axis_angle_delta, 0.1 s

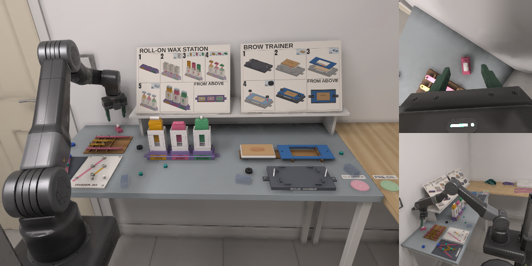R 787 76 934, 24 18 -95, 59 -81 0, 66. Base. Camera -442 -462 1504, 87 8 -48, 7 -100 -5

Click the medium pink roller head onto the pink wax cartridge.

position: 0.3 -0.1 -1.0; rotation: 0.13 -0.58 0.80 1.2
base: 0.0 0.0 0.0
